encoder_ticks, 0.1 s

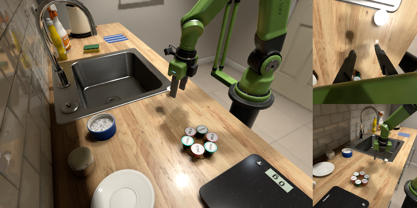R joints 15 10 128 -18 42 -135, 292 -95 74, 7 -10 -99, -90 -43 -2, 52. Camera 591 347 457, -33 -69 -64, -89 45 -2
2214,2160,3508,1838,2530,510,52

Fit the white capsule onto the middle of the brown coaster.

2359,2197,3465,1882,2576,358,52
